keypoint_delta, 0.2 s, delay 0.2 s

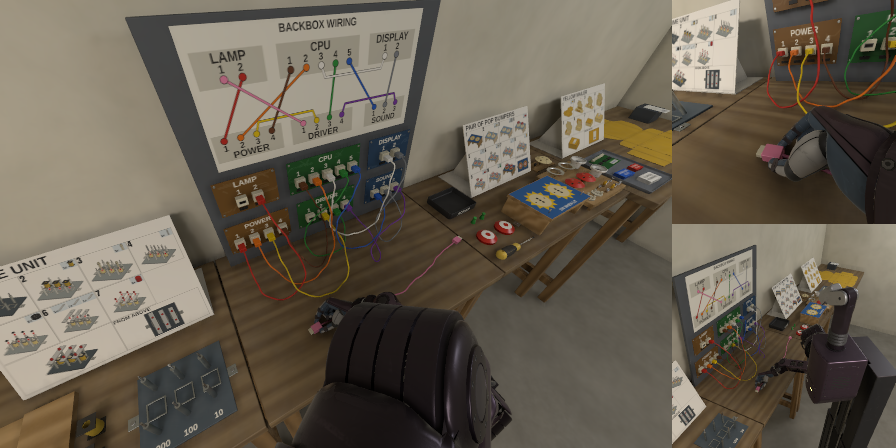R -45 703 352, -64 68 -36, -52 -4 85, 8, tips 13 24 104, 13 52 105, 6 37 55, -8 34 50, -18 33 45. Base. Head -65 43. Camera 1578, 0 68 73, 100 0 0

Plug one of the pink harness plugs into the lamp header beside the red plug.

R513453492482499528495500517t501511497i502489497m500501498r500501498l500501498 B500500500
